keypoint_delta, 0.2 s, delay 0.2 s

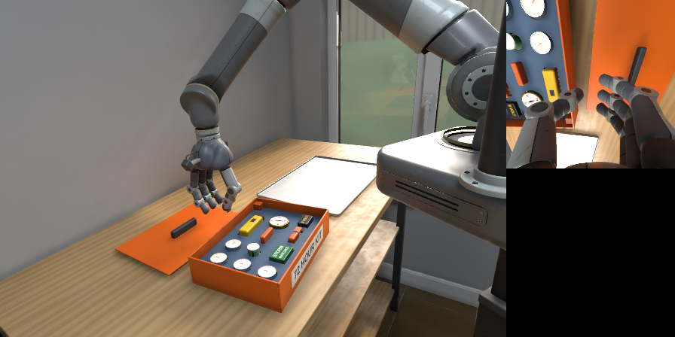R -126 381 781, 2 100 -1, -84 2 54, 24, tips 0 -25 176, 30 23 178, 0 23 178, -30 23 178. Base. Camera 484, -3 35 94, 100 9 0

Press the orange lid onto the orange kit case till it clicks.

R415517515494501501496498504t500500500i500500500m500499500r500499500
